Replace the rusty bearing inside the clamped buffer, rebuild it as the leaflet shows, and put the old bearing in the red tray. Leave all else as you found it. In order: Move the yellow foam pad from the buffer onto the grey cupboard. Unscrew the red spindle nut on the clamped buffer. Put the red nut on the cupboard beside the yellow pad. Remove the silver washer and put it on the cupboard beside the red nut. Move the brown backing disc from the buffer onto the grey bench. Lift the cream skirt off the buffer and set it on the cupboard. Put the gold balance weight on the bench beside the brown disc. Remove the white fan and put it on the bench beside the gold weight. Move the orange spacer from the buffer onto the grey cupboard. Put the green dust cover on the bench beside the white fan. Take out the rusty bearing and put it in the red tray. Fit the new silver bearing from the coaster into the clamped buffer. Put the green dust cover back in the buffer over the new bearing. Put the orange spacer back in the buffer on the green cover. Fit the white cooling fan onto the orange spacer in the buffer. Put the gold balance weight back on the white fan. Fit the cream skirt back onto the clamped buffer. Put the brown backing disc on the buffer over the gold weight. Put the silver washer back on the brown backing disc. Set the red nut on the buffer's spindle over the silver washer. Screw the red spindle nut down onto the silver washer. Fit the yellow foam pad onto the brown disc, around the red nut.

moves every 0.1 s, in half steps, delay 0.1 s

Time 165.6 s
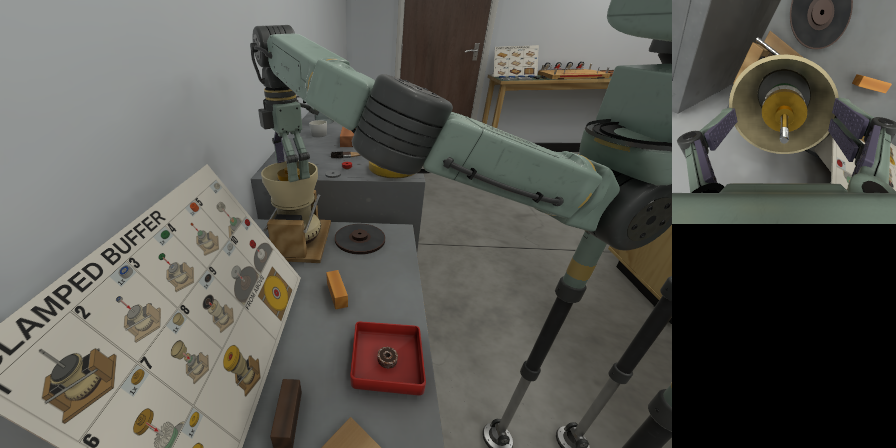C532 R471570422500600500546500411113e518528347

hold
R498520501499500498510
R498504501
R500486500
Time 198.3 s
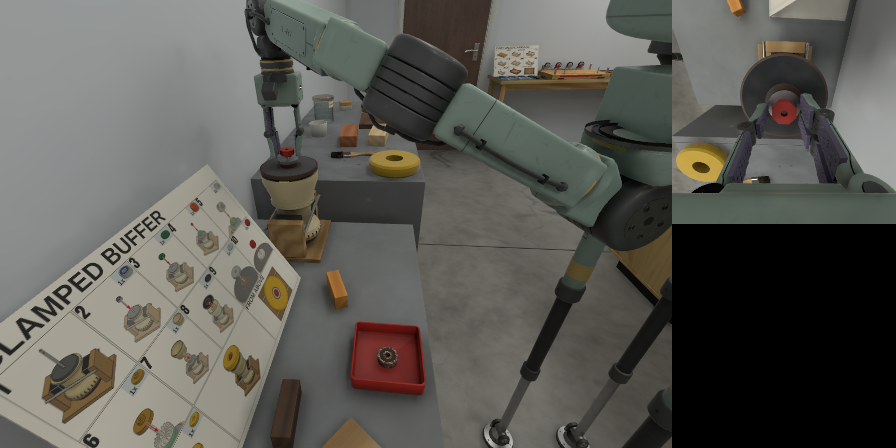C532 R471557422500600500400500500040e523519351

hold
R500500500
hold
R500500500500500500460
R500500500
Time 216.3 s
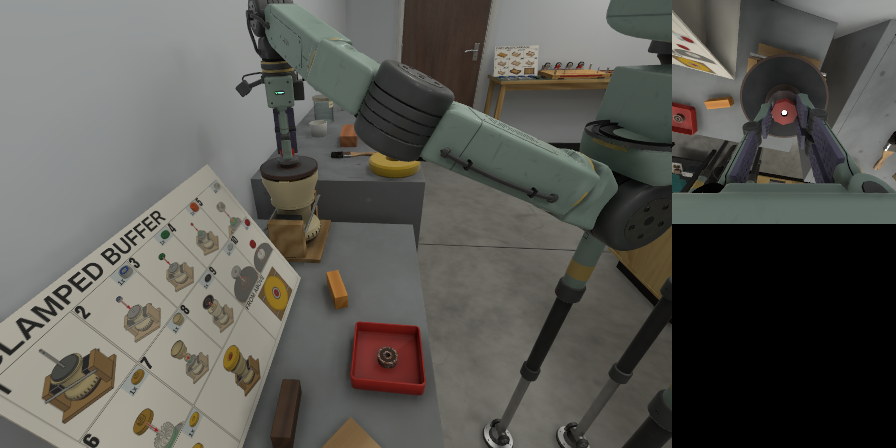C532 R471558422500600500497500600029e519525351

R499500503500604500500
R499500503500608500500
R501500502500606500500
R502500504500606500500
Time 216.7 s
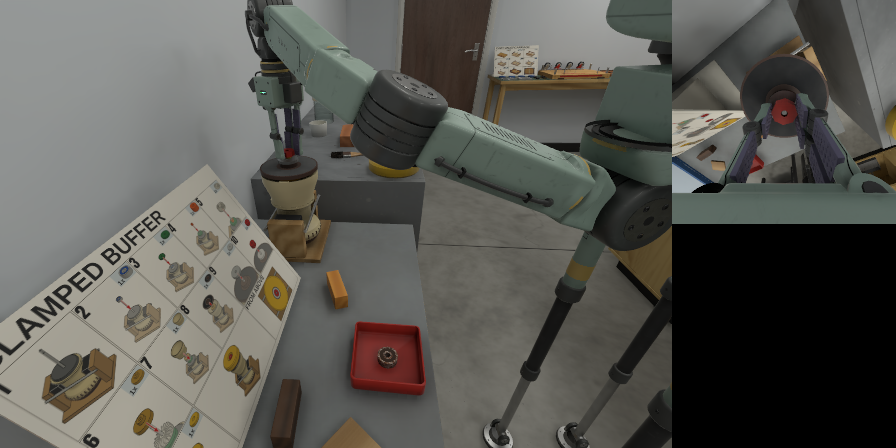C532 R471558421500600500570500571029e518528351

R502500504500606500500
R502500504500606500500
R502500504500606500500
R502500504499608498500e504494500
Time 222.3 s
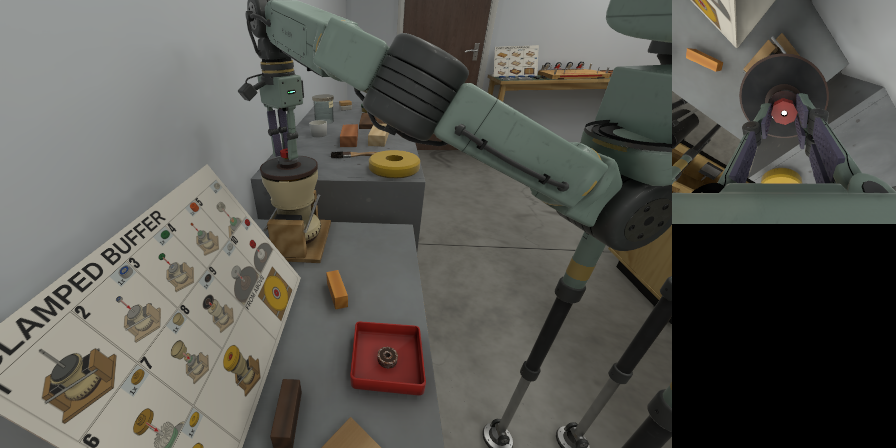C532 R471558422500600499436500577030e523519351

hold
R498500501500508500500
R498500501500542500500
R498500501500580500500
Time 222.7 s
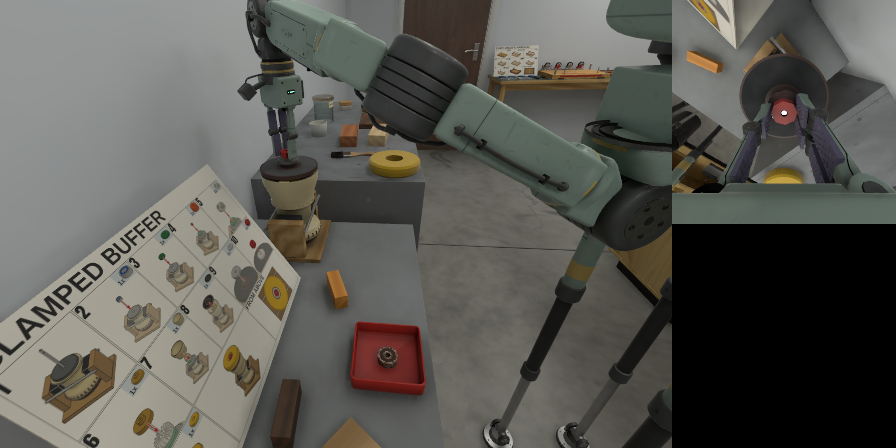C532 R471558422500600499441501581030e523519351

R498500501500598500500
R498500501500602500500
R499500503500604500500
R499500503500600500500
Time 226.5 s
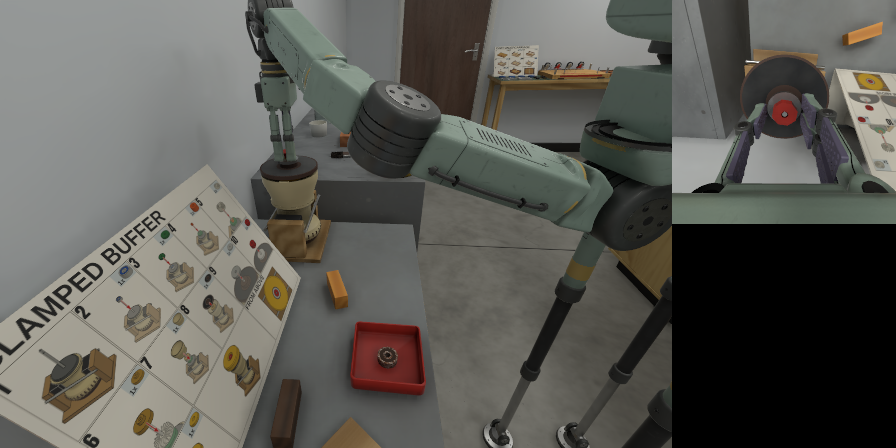C532 R471558422500600500495500400044e517531352

R501460502
R510452509500498500500
R520456518500496500463
R540472533500492500500
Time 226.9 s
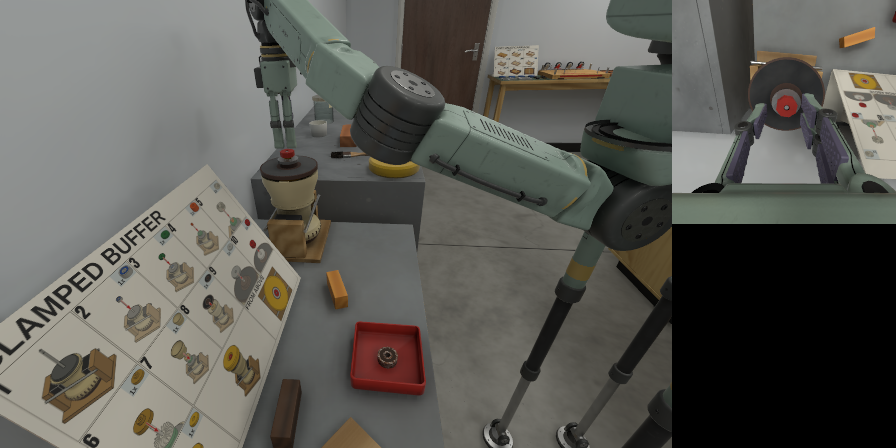C532 R473550423500600500496500400044e518527355

R557492548500486500500
R570512558498484501500
R570524560500484500500
R570532560500484500500
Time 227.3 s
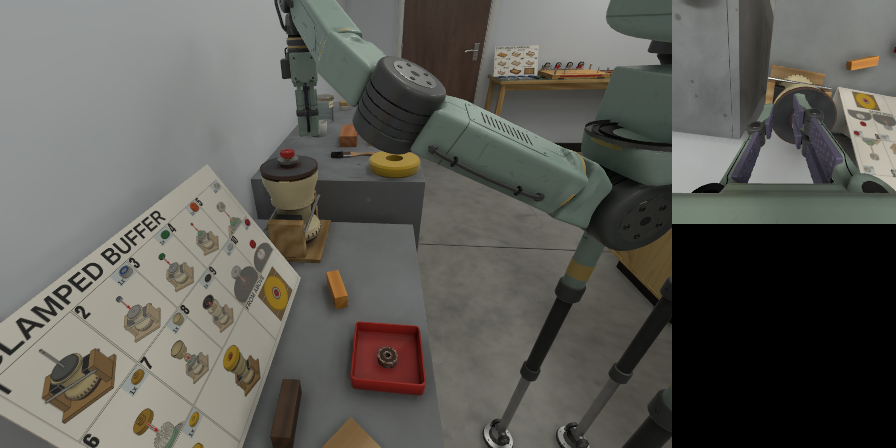C532 R487550435500600499507499400014e519525359

R570534560500484500500
R572536559502484499500
R572536559502484499500
R570536558501484497500
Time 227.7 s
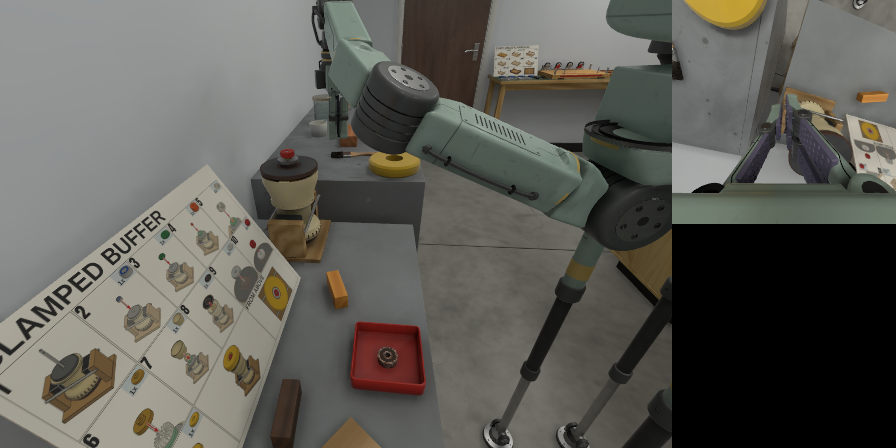C532 R501557447499600499518499402004e519526363

R570536560501484497500
R573534561500484500500
R572534559500484500500
R570534560502484499500
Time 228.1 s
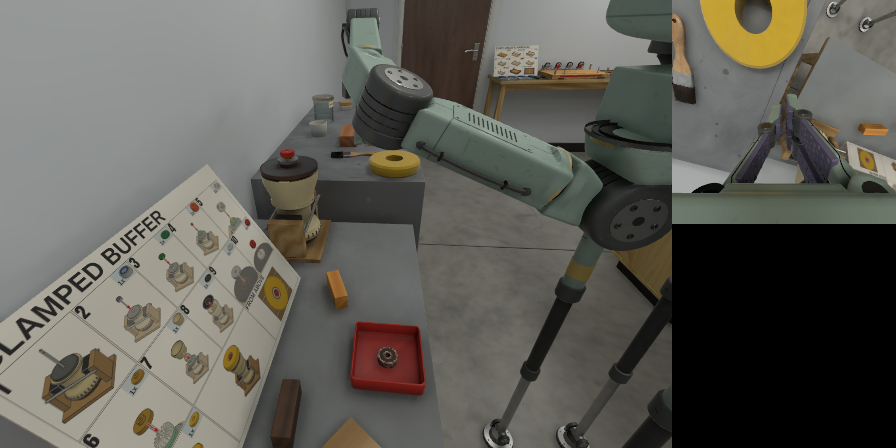C532 R517565460499600499530499405004e519528372

R570534558502484499500
R570534558502486499500
R567534557500486500500
R551526544500488500500
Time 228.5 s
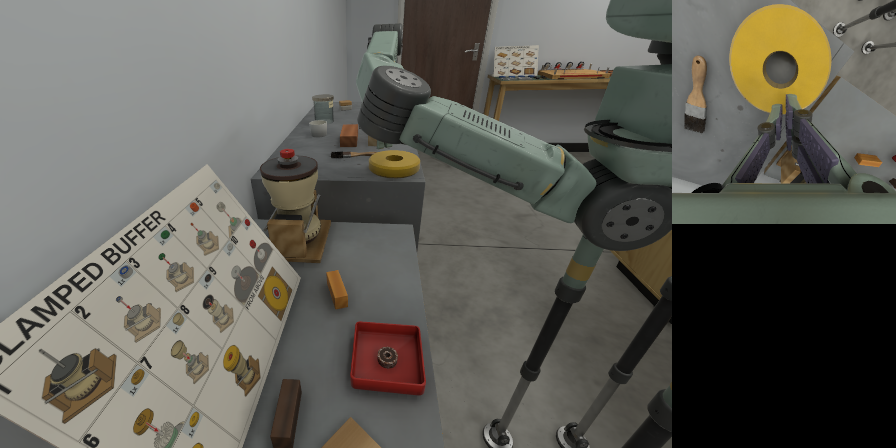C532 R532572472500600499541499409004e522529383

R538518530502492499500
R519508514502496499500
R506502504
hold
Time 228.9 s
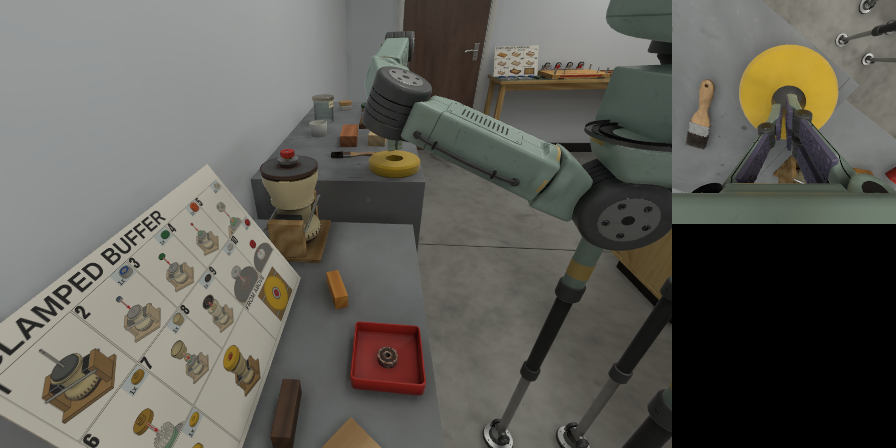C532 R539576478500600499546500411004e524530390

hold
R499516498
R501530497
R502534499
R500528500
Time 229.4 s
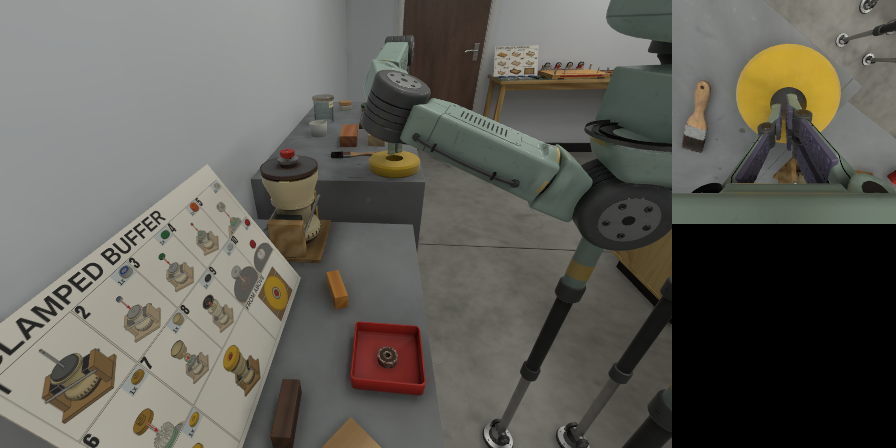C532 R539579478500600499545499411004e523532390

R500522500
R500516500500500500530
R500510500
hold
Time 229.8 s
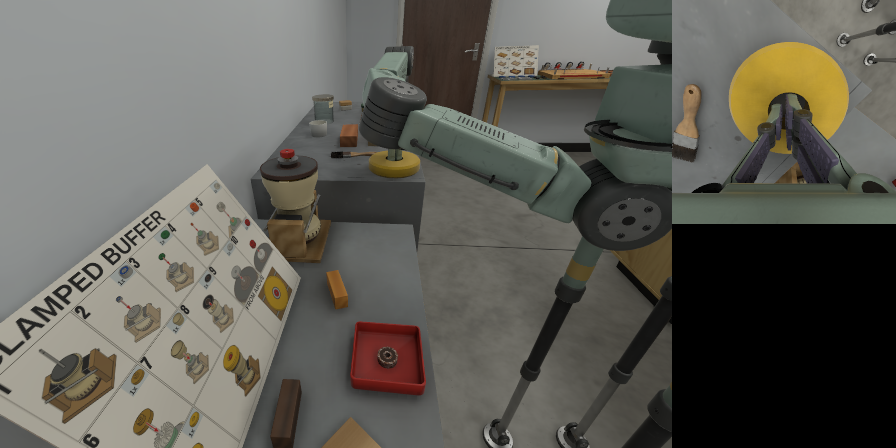C532 R539584478500600499545500411005e522534390

hold
hold
hold
hold
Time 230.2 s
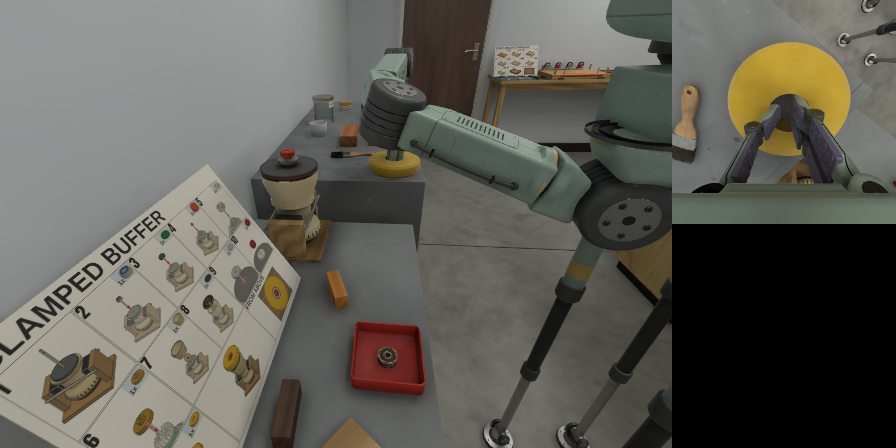C532 R539584478500600499546499411025e522534390

hold
hold
R500500500
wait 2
R500492500
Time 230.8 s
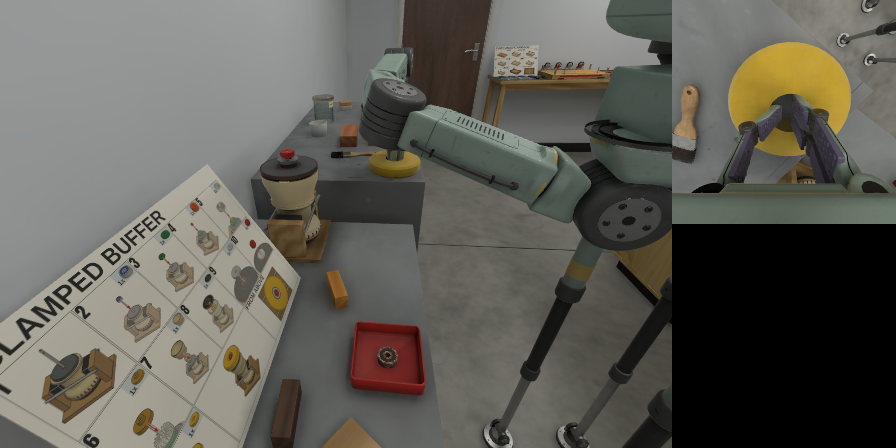C532 R539584478500600499545499411028e522534390

R497480499
R488456492
R477434481
R458428466
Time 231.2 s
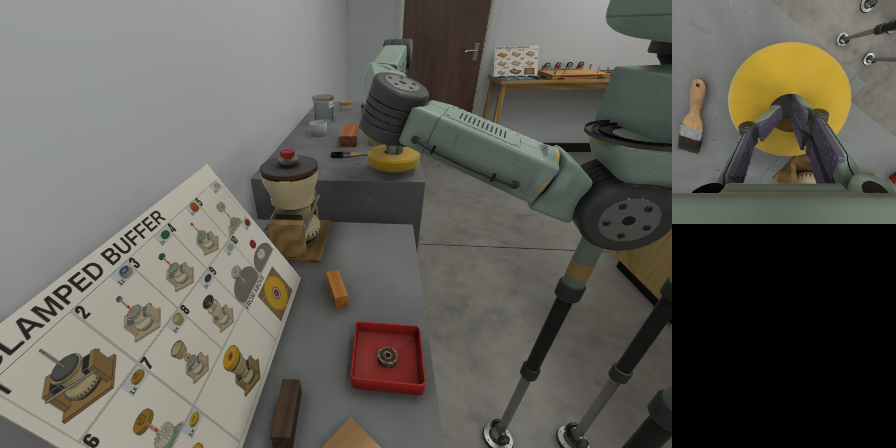C532 R537577476500600499545500411028e523532389

R441438453
R430448447
R427452444
R425458440
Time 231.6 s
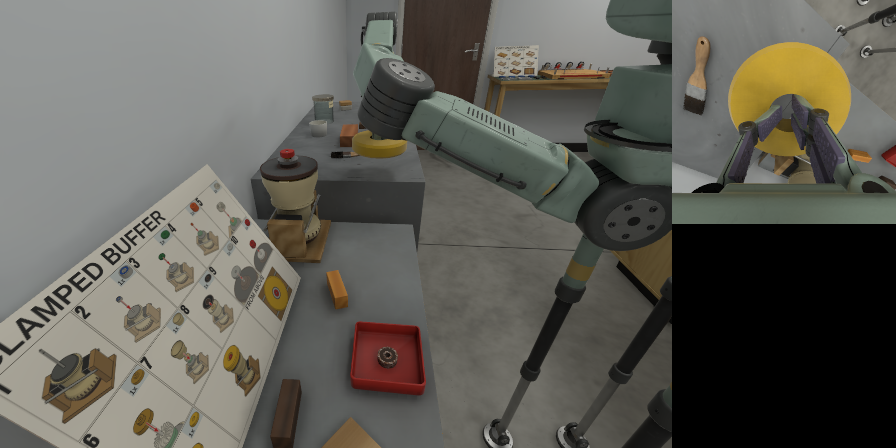C532 R524564466500600500545500411028e522527380

R425460440
R425462440
R425460440
R426462442
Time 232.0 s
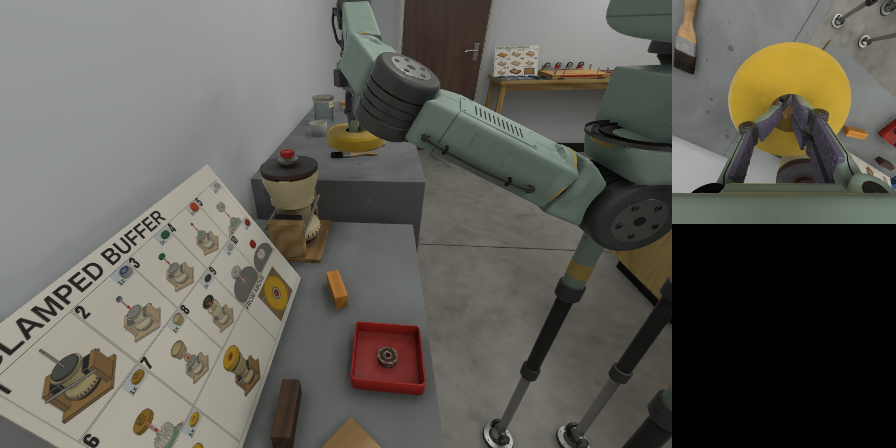C532 R508555453500600500545500411028e521524370

R426462442
R425462440
R423462439
R426466442
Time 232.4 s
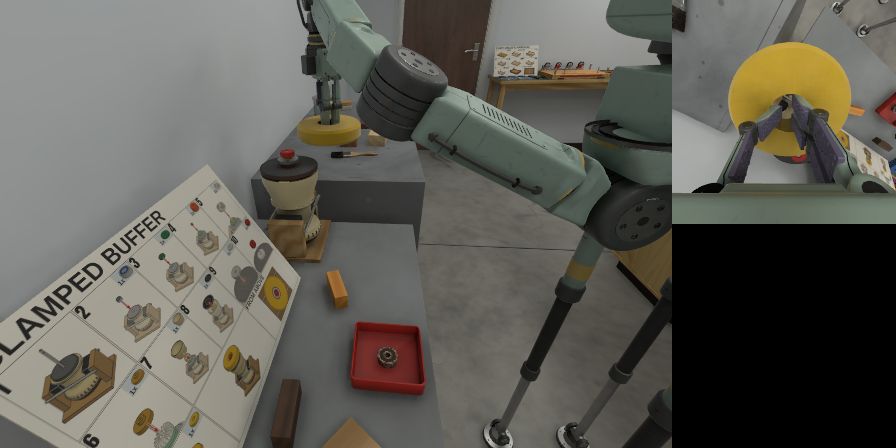C532 R491547440500600500545500411028e521522363

R426470442
R429482443
R435498449
R452522464
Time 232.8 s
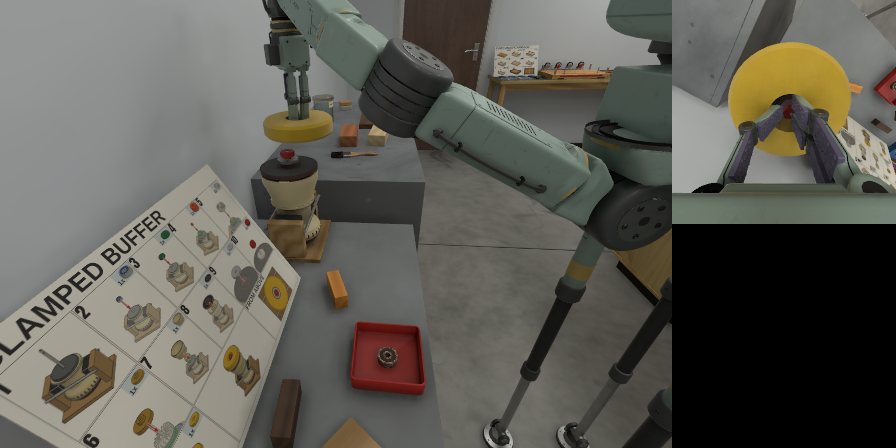C532 R475541427501600500545500411028e522520361

R474538480
R490532491
R497518499
R501508502
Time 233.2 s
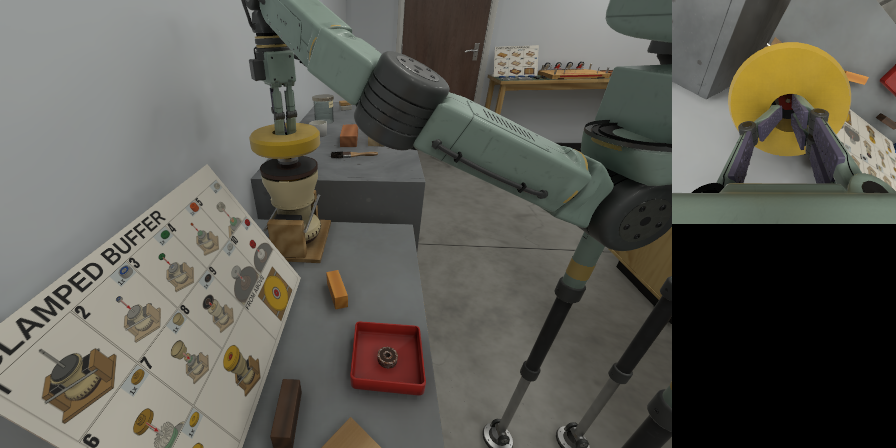C532 R470548423500600500545500411028e520523358

hold
hold
hold
R500510500
R500520500
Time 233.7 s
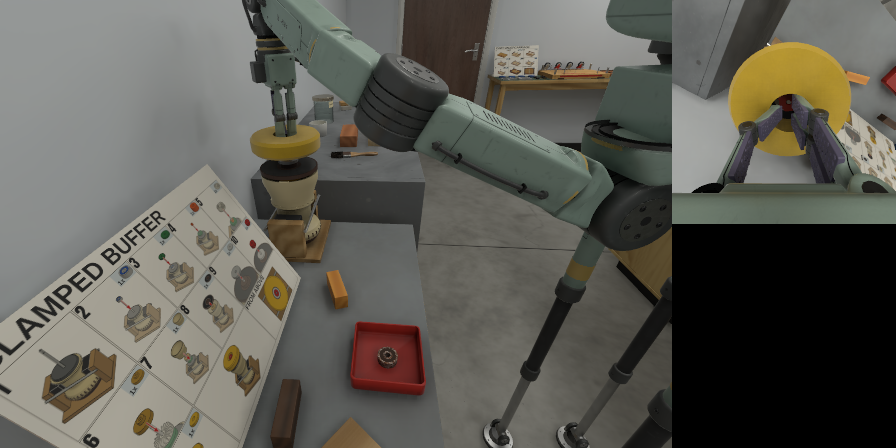C532 R470548423500600499545500411028e520524357

R500524500
R500522500
R500518500
R502514499
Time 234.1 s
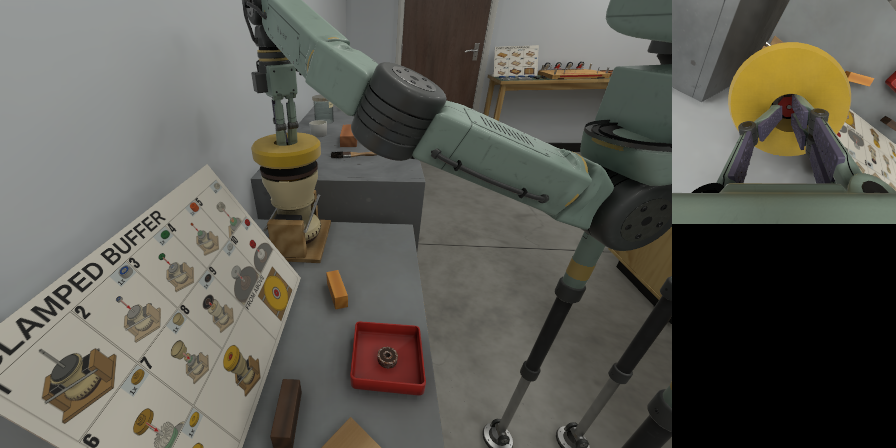C532 R470553423500600499545500411028e519526355

R500508500
R500502500
hold
R500500500500500500490
R500500500500500500490
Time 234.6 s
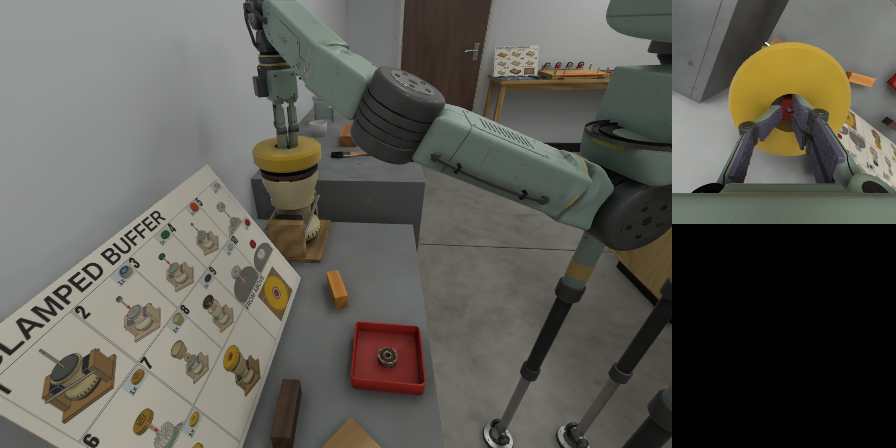C532 R470555423500600499545500411028e518527355

R500500500500500500490
R500500500500500500490
R500500500500500500485
hold
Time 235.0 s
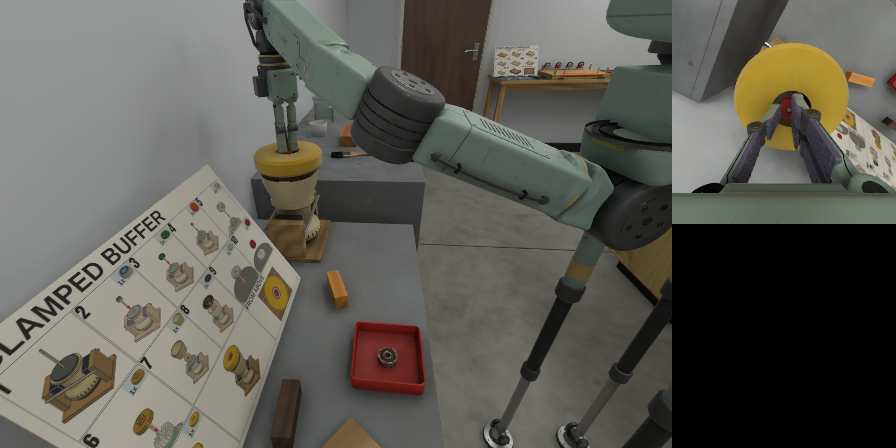C532 R470555423500600499545500411018e518527355

hold
hold
hold
hold
R503494492
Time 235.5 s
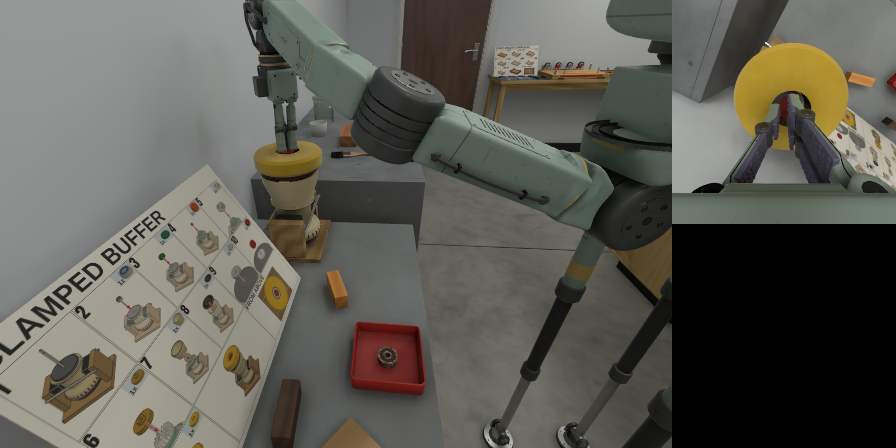C532 R470555423500600499545500411009e518527355

R507490486500500500540
R506492489500500500540
R503498497500500500540
R500500500500500500540
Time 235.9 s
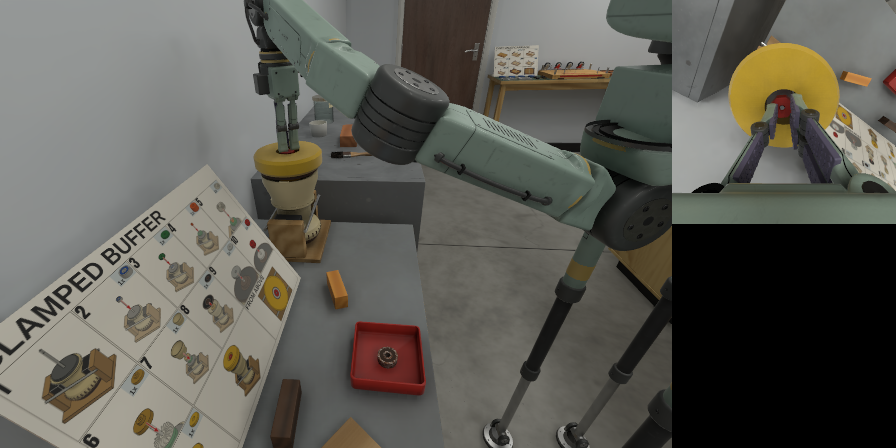C532 R471553421500600499546500411020e519526352

R500500500500500500540
R500500500500500500533
hold
hold
